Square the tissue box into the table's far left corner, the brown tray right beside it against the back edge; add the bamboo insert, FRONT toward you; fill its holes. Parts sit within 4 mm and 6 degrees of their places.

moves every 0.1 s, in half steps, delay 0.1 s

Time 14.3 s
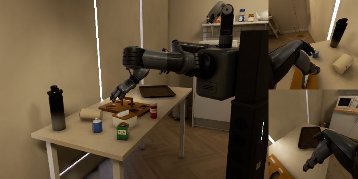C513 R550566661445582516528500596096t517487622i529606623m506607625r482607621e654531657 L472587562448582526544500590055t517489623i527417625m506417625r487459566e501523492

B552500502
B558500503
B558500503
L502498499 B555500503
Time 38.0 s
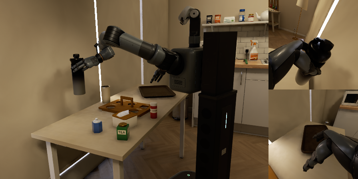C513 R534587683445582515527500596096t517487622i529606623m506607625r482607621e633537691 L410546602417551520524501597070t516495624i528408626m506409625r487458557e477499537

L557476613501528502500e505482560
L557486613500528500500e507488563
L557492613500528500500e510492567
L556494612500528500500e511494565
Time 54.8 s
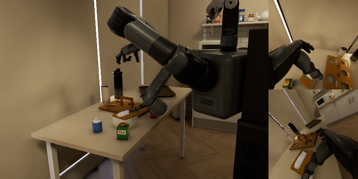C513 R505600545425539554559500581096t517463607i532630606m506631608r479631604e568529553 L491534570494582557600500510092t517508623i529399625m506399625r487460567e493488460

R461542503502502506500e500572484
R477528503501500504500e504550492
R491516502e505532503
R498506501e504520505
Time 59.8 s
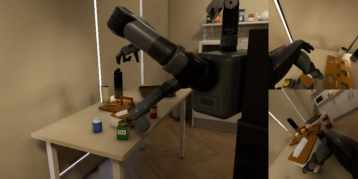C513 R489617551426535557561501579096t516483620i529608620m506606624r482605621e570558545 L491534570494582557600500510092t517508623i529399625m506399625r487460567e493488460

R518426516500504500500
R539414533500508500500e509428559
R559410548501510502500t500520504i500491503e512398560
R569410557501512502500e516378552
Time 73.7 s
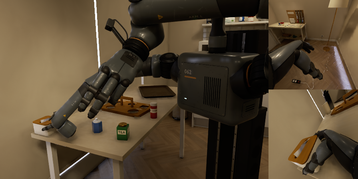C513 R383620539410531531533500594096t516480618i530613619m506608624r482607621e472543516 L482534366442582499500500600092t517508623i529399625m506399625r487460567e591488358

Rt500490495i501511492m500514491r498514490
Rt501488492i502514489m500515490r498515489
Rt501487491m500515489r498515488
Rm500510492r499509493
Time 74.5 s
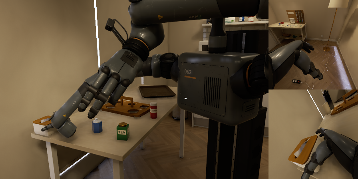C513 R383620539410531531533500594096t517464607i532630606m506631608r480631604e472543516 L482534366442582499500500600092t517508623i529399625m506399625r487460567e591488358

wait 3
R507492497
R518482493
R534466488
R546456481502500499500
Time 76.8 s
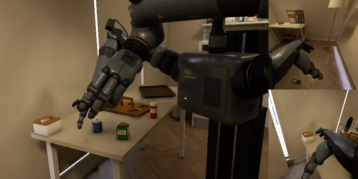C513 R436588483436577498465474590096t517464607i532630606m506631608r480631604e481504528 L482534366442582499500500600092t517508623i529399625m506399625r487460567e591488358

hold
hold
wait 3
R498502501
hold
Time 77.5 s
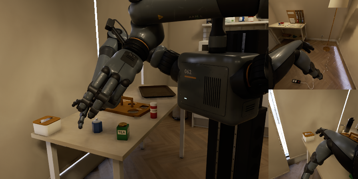C513 R436588483437577497464474590096t517464607i532630606m506631608r480631604e481504528 L482534366442582499500500600092t517508623i529399625m506399625r487460567e591488358

hold
hold
B500500503
B500500513
B500500528
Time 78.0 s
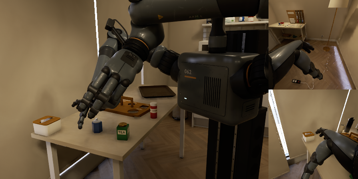C513 R436589483437577497464474590096t517464607i532630606m506631608r480631604e481504528 L482534366442582499500500600092t517508623i529399625m506399625r487460567e591488358

R500498497 L503500498 B500500544
B500500556
R503498495 L503500495 B500500565
L503500498 B500500570
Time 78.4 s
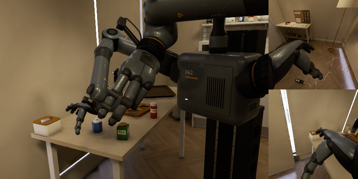C513 R435589465438577490454474585096t517464607i532630606m506631608r480631604e475504515 L495534354443582493488501599092t517508623i529399625m506399625r487460567e605488359

R500500500 B500500573
R500500500 B500500573
B500500570
B500500565
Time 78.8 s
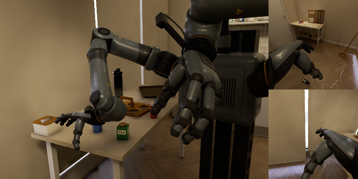C513 R441589431441577477437474573096t517464607i532630606m506631608r480631604e468504488 L523534336446582481467500594092t517508623i529399625m506399625r487460567e629488364

B500500556
B500500544
R498500504 B500500530
L497498502 B500500516
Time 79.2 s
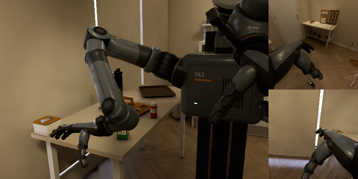C513 R450588405446577467425474561096t517464607i532630606m506631608r480631604e467504466 L548534326450582472451500587092t517508623i529399625m506399625r487460567e647488372

R497500505 L494498502 B499500504
R497500502 B495500498
B489500497
B484500498
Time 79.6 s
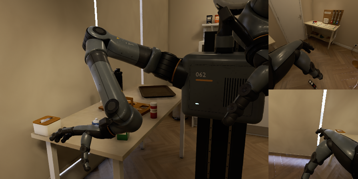C513 R452589402447578466424474559096t517464607i532630606m506631608r480631604e468504464 L551534325451582470449500586092t517508623i529399625m506399625r487460567e650488374

B479500498
B473500498
R501500502 B467500497
B463500497
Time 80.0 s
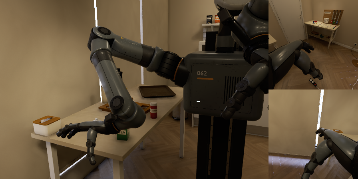C513 R456589411447578466424474559096t517464607i532630606m506631608r480631604e472504473 L555534334450582471449500586092t517508623i529399625m506399625r487460567e653488382

B458500496
B454500496
B450500495
B446500495
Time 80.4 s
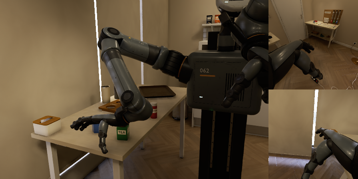C513 R463589429446578466425474560096t517464607i532630606m506631608r480631604e479504490 L561534350450582471450500587092t517508623i529399625m506399625r487460567e660488397

B442500495
B438501494
B435501494
B433501495
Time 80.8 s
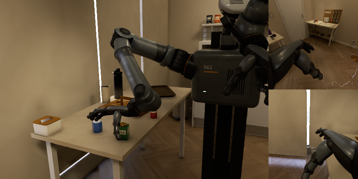C513 R473589453446578467426474561096t517464607i532630606m506631608r480631604e490504515 L569534373450582472452500588092t517508623i529399625m506399625r487460567e669488419

B431500497
B429500495
B427500494
B427501493
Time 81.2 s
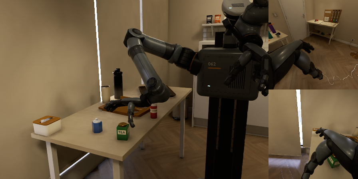C513 R485589482445577468426474563096t517464607i532630606m506631608r480631604e504504543 L581534401449582473453500588092t517508623i529399625m506399625r487460567e681488445

B426501493
B426501494
B426500496
B427500495
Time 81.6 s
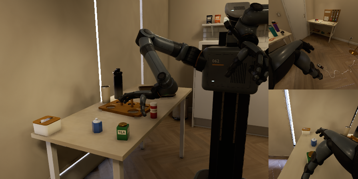C513 R499589514445577469428474564096t517464607i532630606m506631608r480631604e519504575 L593534431449582474455501589092t517508623i529399625m506399625r487460567e694488472

B428500494
B429501493
B431501494
B434501495
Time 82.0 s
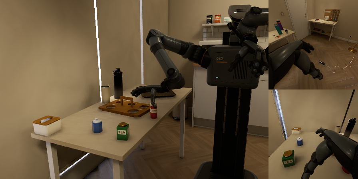C513 R514588544444577470429474565096t517464607i532630606m506631608r480631604e534504604 L606534459448582475456500590092t517508623i529399625m506399625r487460567e708488499

B437500496
L500502497 B439500496
B442500495
B446500495
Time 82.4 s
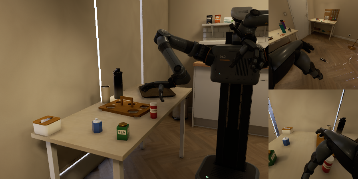C513 R527589570444577471430474566096t517464607i532630606m506631608r480631604e549504630 L618534484448582475458500591092t517508623i529399625m506399625r487460567e720488522

B451500495
B455500496
B459500496
B464500497
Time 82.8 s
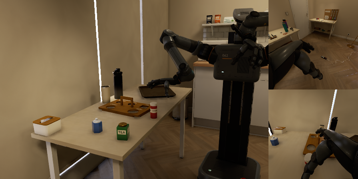C513 R537588592443577472431474567096t517464607i532630606m506631608r480631604e560504651 L627534504447582476459501591092t517508623i529399625m506399625r487460567e730488540

B469500497
B474500497
B480500498
B485500499
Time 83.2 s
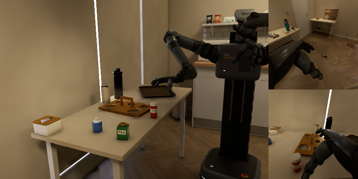C513 R545588605443577472431474568096t517464607i532630606m506631608r480631604e567504664 L634534516447582476460501592092t517508623i529399625m506399625r487460567e737488552

B490500499
hold
B500500497
B501500491
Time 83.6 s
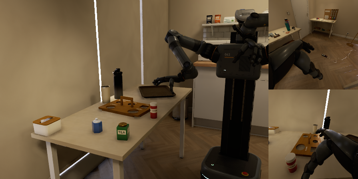C513 R547588609443577472432474568096t517464607i532630606m506631608r480631604e570504668 L636534521447582477460501592092t517508623i529399625m506399625r487460567e739488556

B500500483
B500500475
R499498506 L499498506 B500500468
B500500462
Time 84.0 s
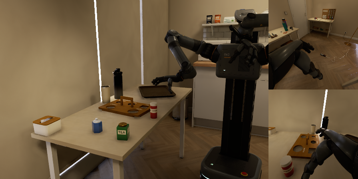C513 R544589615442577475435474571096t517464607i532630606m506631608r480631604e570504673 L629534522446582479464500593092t517508623i529399625m506399625r487460567e734488554

L497500500 B500500456
B500500450
R500500503499502498500 L498500501 B500500444
R500500503 B500500439
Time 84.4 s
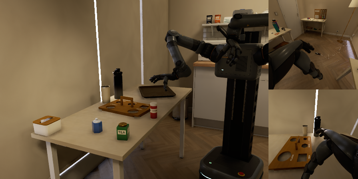C513 R540588635439577483444474579096t517464607i532630606m506631608r480631604e573504690 L612534532444582486476500597092t517508623i529399625m506399625r487460567e720488550

R500500503500500500500 B500500434
B500500430
B500500426
B500500422
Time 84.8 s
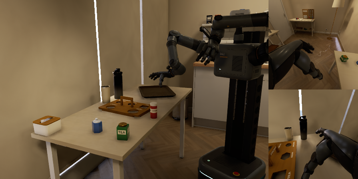C513 R538589666437578495461474589096t517464607i532630606m506631608r480631604e581504713 L588534551442582497496500600092t517508623i529399625m506399625r487460567e698488547

B500500419
L500498503 B500500417
B500500416
B500500415
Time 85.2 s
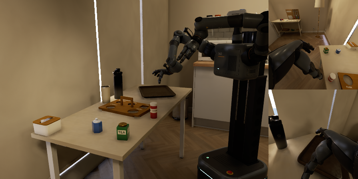C513 R543589703438578510483474595096t517464607i532630606m506631608r480631604e597504739 L565534579443582511520500598092t517508623i529399625m506399625r487460567e670488550

B500500415
B500500415
B500500416
B500500417
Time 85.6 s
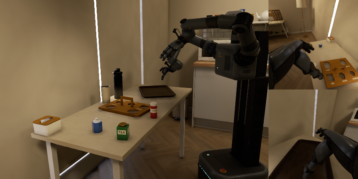C513 R559589740442578525508474596096t517464607i532630606m506631608r480631604e620504761 L549534615448582525544500590092t517508623i529399625m506399625r487460567e643487559

B500500420
B500500423
L502500499 B500500427
B500500430
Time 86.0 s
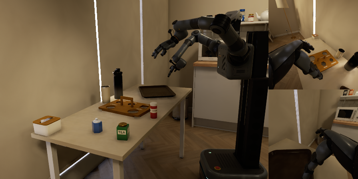C513 R582589770450578538531475592096t517464607i532630606m506631608r480631604e646504776 L542534651456582537564500577092t517508623i529399625m506399625r487460567e620487575

B500500435
B500500440
L500500497 B500500446
B500500452
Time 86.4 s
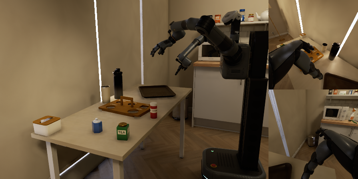C513 R606589790459578548548475584096t517464607i532630606m506631608r480631604e670504783 L543534682464582545578500562092t517508623i529399625m506399625r487460567e605487591

R499500498 B500500458
B500500464
B500500471
R499498498 B500500478
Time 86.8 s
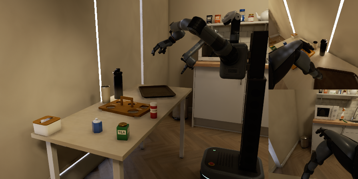C513 R624589801465578553559475577096t517464607i532630606m506631608r480631604e686504785 L548534701470582549586500552092t517508623i529399625m506399625r487460567e596488603

L500500497 B500500485
R498498497 L499500496 B500500492
hold
hold
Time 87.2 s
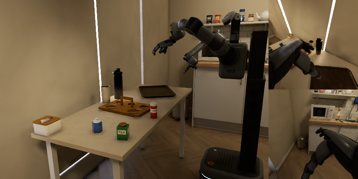C513 R631588804468578554563475573096t517464607i532630606m506631608r480631604e692504786 L550534708472582551588501547092t517508623i529399625m506399625r487460567e593488608

hold
hold
hold
L493506491500498500500t500493500i499506500m500505500
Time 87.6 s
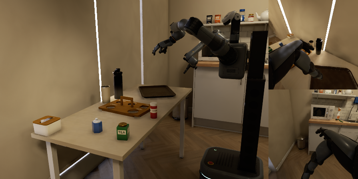C513 R631588804468578554563474573096t517464607i532630606m506631608r480631604e692504786 L550534708472582551588500547092t517508623i529399625m506399625r487460567e593488608

L481516479499496498500t500487500i499512500m500511500
L467528462498492497500t500488500i499512500m500512500
L453540448498490497500t500488500i499512500m500512500
L442552434496488495500t500488500i499512500m500512500
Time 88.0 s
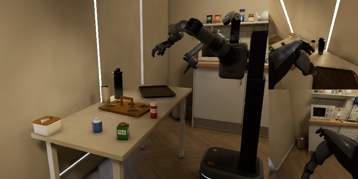C513 R631589804468578554563474574096t517464607i532630606m506631608r480631604e692504786 L544539702471583548586500551067t517495624i527412625m506411625r487460567e593489606

L430560423495484497500t500494500i500505500m500510500
L425564416495482497500t500496500i500505500m500505500
L424566415495482494500t500497500m500503500e498524471
L424566415495482494500t500499500i500501500e498522478
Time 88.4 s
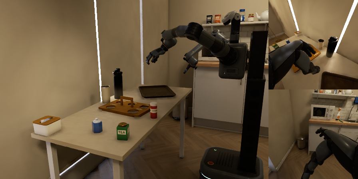C513 R631588804468578554563474574096t517464607i532630606m506631608r480631604e692504786 L529552685469585542580499561049t517486624i526421625m506421625r487460567e592496598

L424566418495482497500t500492499i500504499m500506499r500500498e495524484
L424568415495482497500t500499500i500501500m500501500r500499500e491526489
L424566418493482495500m500499500r500500501
L424566415493482495500r500500501
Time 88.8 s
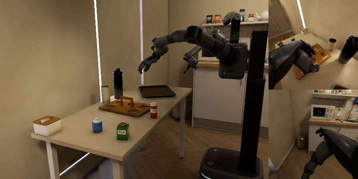C513 R631588804468578554563474574096t517464607i532630606m506631608r480631604e692504786 L513567666467588534571499571041t517482623i526424624m506425625r487459566e591501594

L424566415495482497500t500501500
L424566415495484497500
L426564421496484495500
L437556430496486495500
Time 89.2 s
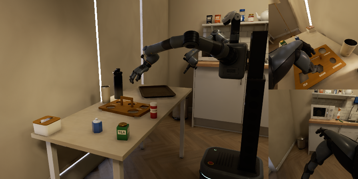C513 R631588804468578554563474574096t517464607i532630606m506631608r480631604e692504786 L496582647467591526561499579044t517484624i526423625m506423625r487460567e587508595

L449544443496488498500
L464530462497490500500
L478518476
L490508488500498500500
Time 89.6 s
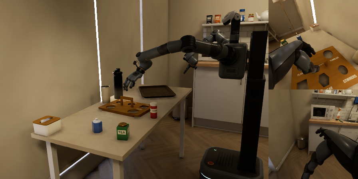C513 R631588804468578554563474573096t517464607i532630606m506631608r480631604e692504786 L486591635467592521554500584044t517484624i526423625m506423625r487460567e584514598

L495502497
hold
hold
hold
hold
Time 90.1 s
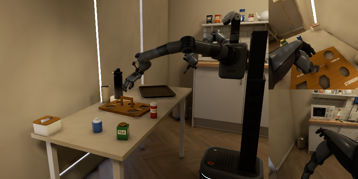C513 R631588804468578554563474573096t517464607i532630606m506631608r480631604e692504786 L485591634467592521554500584044t517484624i526423625m506423625r487460567e583515598

hold
L501498502
hold
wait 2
L500512500t500495500i500505500m500505500
